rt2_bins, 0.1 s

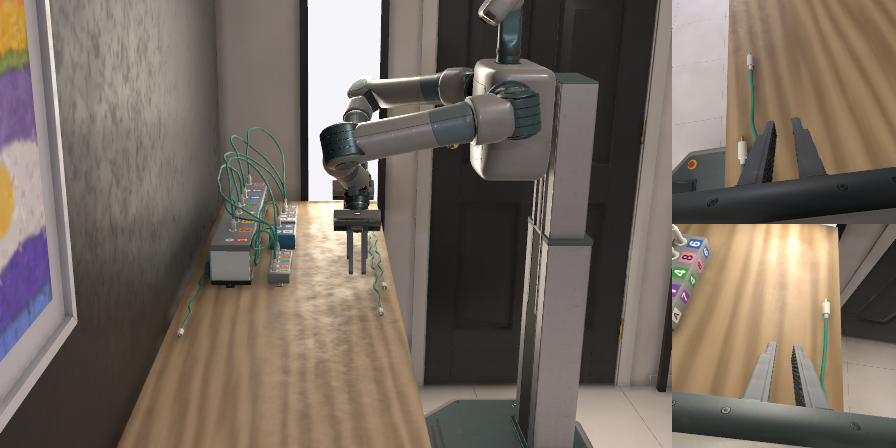R 455 -379 58, 1 -63 -78, -100 -1 0, 22. L 454 134 58, 1 63 -78, 100 -1 0, 22. Base. Camera 536 2262 827, -1 -96 -29, -100 1 1

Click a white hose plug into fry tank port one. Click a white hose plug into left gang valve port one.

0 128 128 128 128 128 128 211 128 128 128 128 128 128 210 127 129 128
